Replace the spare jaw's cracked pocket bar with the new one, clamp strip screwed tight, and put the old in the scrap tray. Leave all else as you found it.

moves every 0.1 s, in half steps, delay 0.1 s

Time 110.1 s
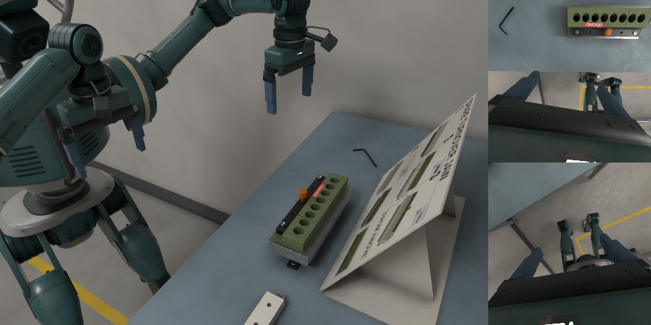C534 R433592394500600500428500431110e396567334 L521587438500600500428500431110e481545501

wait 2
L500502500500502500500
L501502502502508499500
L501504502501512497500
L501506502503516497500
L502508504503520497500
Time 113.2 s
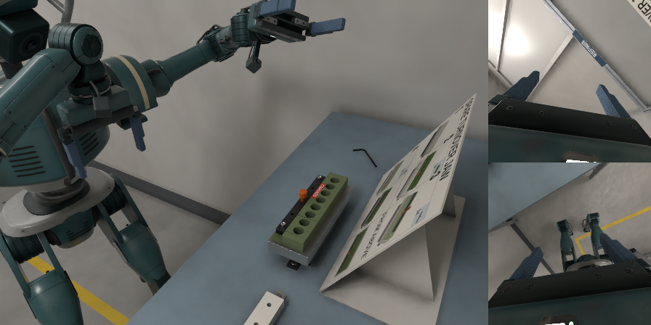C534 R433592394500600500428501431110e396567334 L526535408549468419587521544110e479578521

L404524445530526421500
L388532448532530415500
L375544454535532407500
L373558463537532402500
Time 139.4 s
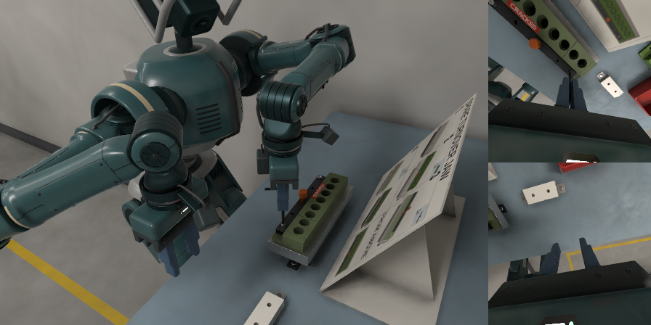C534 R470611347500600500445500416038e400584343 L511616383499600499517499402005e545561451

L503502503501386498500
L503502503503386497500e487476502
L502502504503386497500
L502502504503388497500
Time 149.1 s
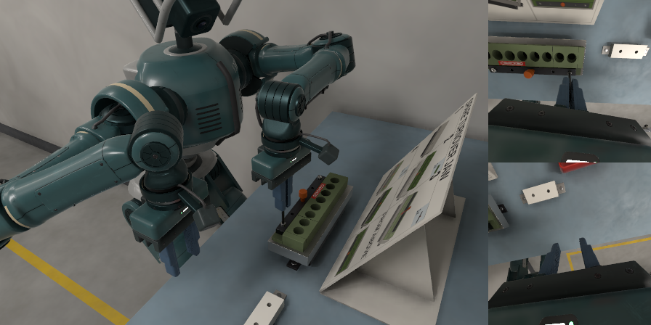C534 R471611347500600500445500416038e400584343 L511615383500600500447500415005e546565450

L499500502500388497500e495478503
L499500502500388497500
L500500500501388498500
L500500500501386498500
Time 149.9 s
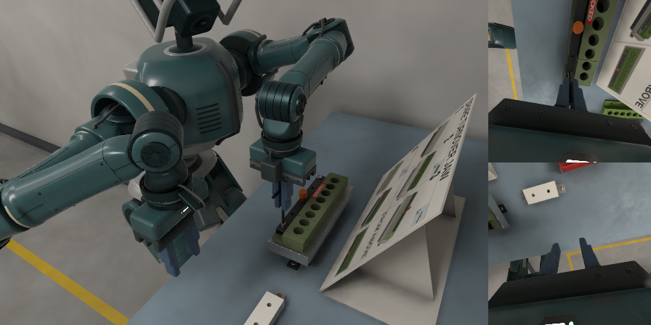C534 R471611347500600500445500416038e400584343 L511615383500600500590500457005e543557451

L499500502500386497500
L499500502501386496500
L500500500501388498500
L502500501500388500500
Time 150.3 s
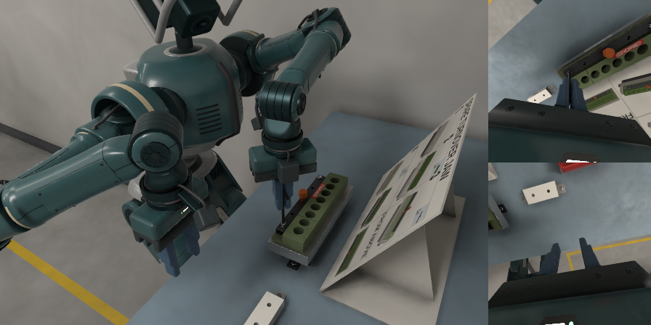C534 R471611347500600500445500416038e400584343 L511615383500600500587500549005e541552452

L500500503501394498500
L499494502501434498500
L499486502501484498500
L500486500500544500500
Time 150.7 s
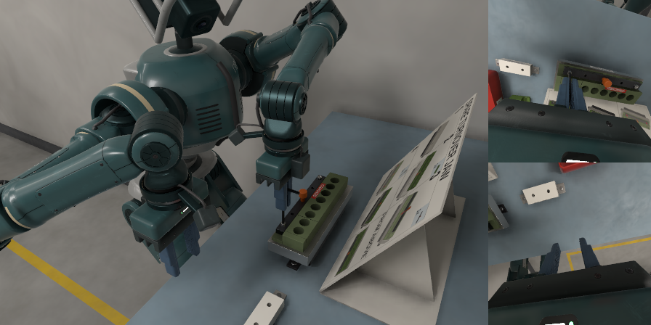C534 R471611347500600500445500416038e400584343 L511615383500600500553500585005e539549452

L500494500502590501500
L501500498502608501500
L501502498500612503500
L500500500500612503500
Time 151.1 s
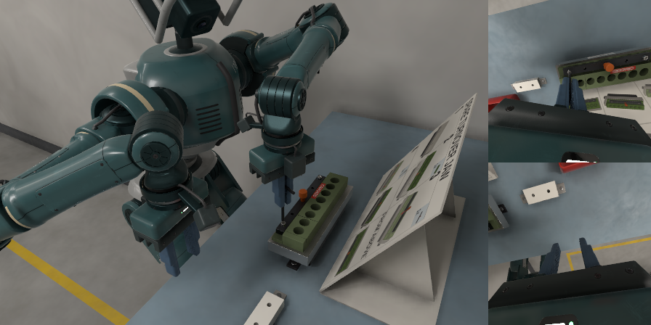C534 R471611347500600500445500416038e400584343 L511613383500600500594500535005e541554451

L500500500499612502500
L500500500499614502500e508514499
L500500500500612503500
L500500500500612503500
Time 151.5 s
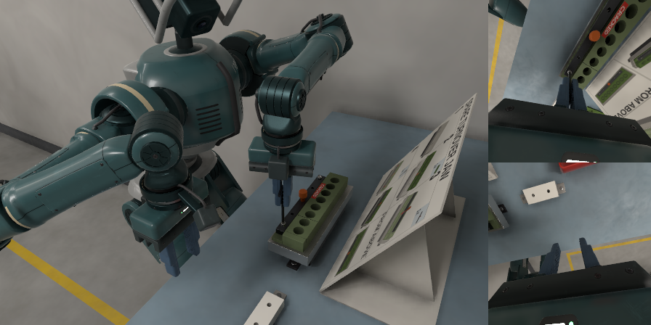C534 R471611347500600500445500416038e400584343 L511613383500600500583500444005e543558451

L500500500502612501500
L500500500500614500500
L500500500500614503500
L500500500500612503500
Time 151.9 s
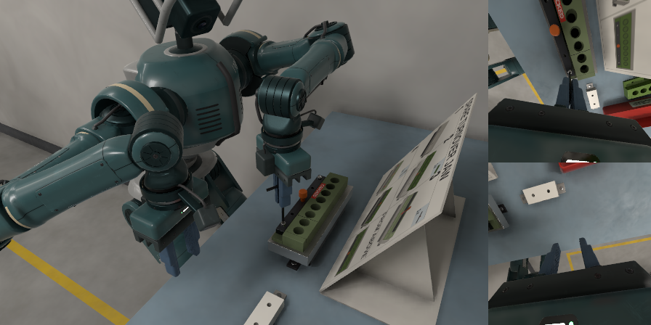C534 R471611347500600500445500416038e400584343 L511613383500600500512500401005e545562450

L500500500500612503500
L500500500500612500500
L500500500500614500500
L498500499502614501500
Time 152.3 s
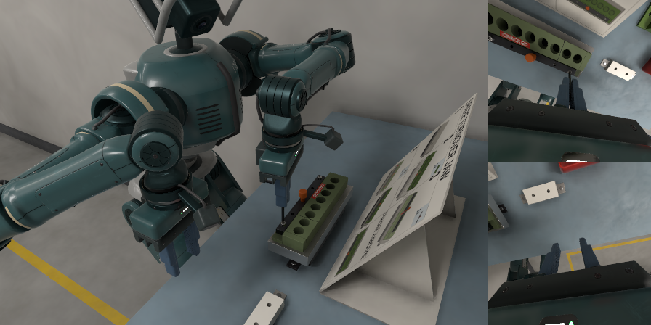C534 R471611347500600500445500416038e400584343 L512613383500600500443500418005e546566450

L498500499502614501500
L500500500500612503500
L500500500500604503500e501504498
L502500501500566500500
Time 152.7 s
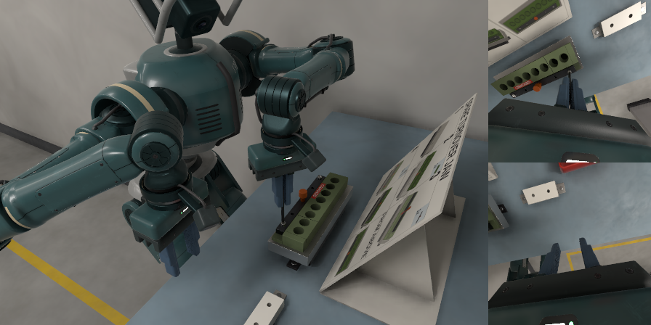C534 R471611347500600500445500416038e400584343 L511613383499600500401499488005e546568449

L500500500
hold
hold
L500508500
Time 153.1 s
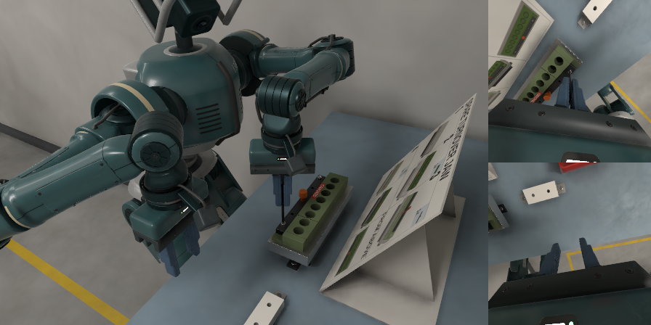C534 R471611347500600500445500416038e400584343 L511613383500600500400500508005e546568449

L500516500500492500500
L500512500500454500500
L500504500500412500500
L500502500498390499500
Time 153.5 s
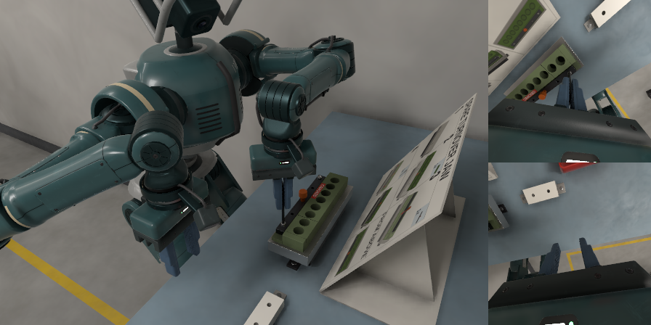C534 R471611347500600500445500416038e400584343 L511615383500600500403500474005e546568449

L500502500500386497500
L500502500501388498500
L500502500500388500500
L500502500498386499500
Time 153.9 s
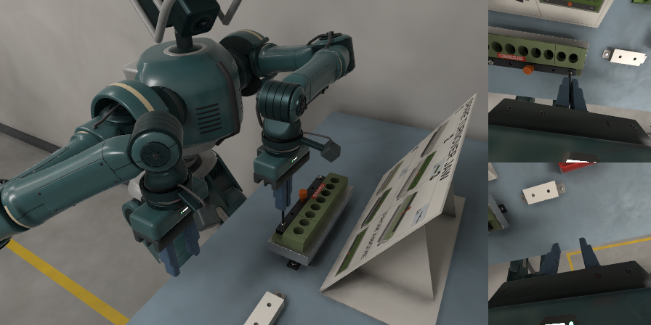C534 R471611347500600500445500416038e400584343 L512615383500600500455500410005e546566449

L499502502500386497500
L500502500500388497500
L500502500501388498500e493478505
L500502500500388500500
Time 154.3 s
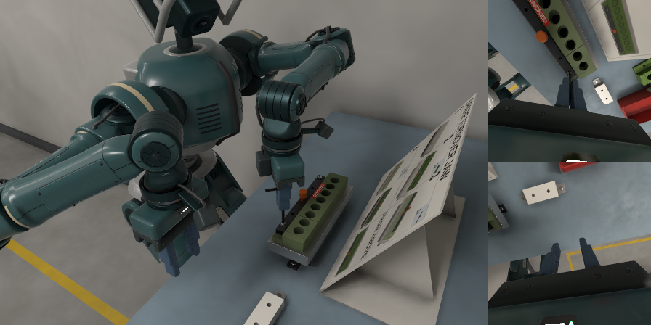C534 R471611347500600500445500416038e400584343 L512615383500600500538500407005e545562450

L499502502500386497500
L499502502500386497500
L500502500501388498500
L500502500501388498500
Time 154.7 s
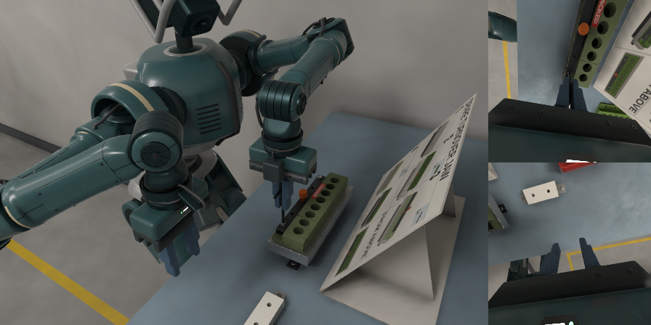C534 R471611347500600500445500416038e400584343 L511615383500600500594500467005e543558451

L500502500500386497500
L502502501500386497500
L502502501501388498500
L502502501501388498500
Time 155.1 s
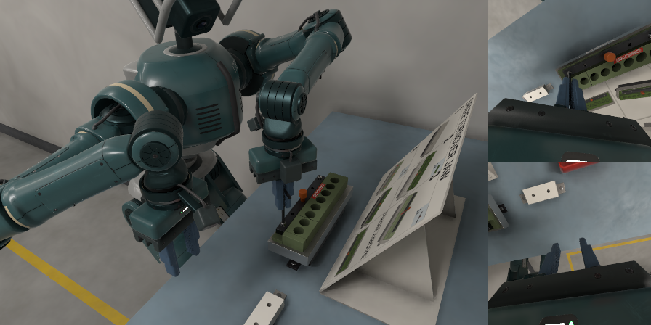C534 R471611347500600500445500416038e400584343 L511615383499600500581501558005e542554452

L499500502500396497500
L499494502500434497500
L500488500501484498500
L500488500502544501500
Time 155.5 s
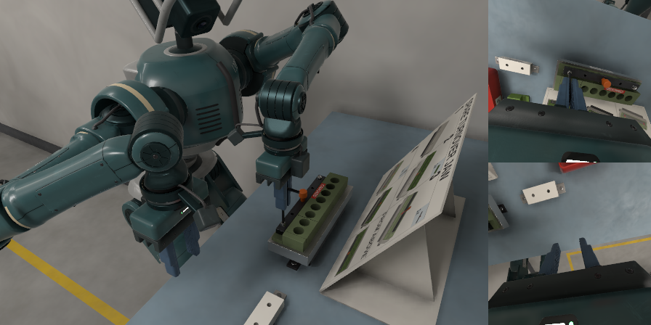C534 R471611347500600500445500416038e400584343 L511614383500600500554500584005e540550452

L500494500502590501500e507512498
L500500500500608503500
L500500500500612503500
L500500500499614502500
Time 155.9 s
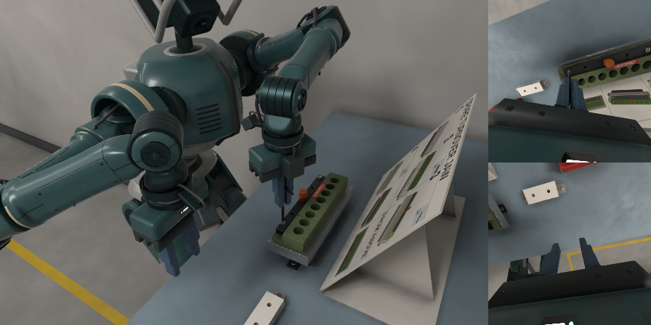C534 R471611347500600500445500416038e400584343 L511613383500600500597500525005e542554451

L501500498499612502500
L500500500502612501500
L500500500502612501500
L500500500500612503500
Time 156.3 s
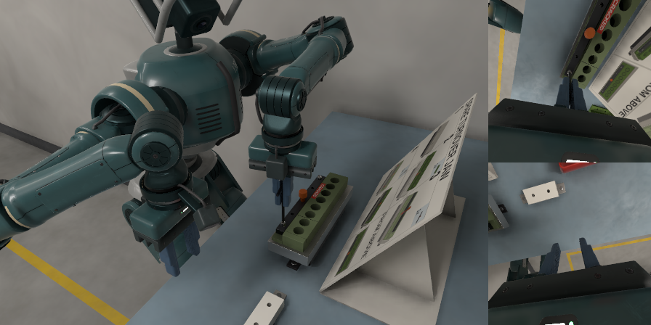C534 R471611347500600500445500416038e400584343 L511613383500600500577500436005e544559451

L500500500500614503500
L500500500500612503500
L498500499499612502500
L500500500500612500500e501508498
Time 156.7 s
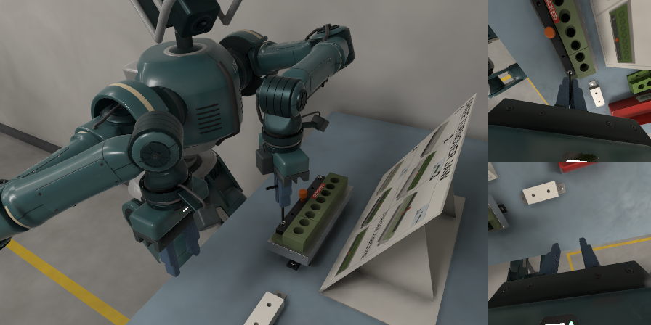C534 R471611347500600500445500416038e400584343 L511613383500600500513500401005e545563450

L500500500502612501500
L500500500502614501500
L500500500500614503500
L500500500500612503500
